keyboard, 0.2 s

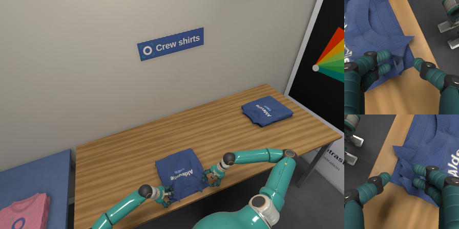R 98 1125 590, -51 85 -10, -67 -32 66, 34, tips 0 -26 145, 12 25 147, -12 25 146. L -137 1124 506, 45 86 24, -10 32 -94, 33, tips 0 26 145, 12 -25 146, -12 -25 146. Base. Camera 1185, -8 67 74, 99 11 0

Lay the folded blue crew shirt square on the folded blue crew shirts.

R> r2 L> r2
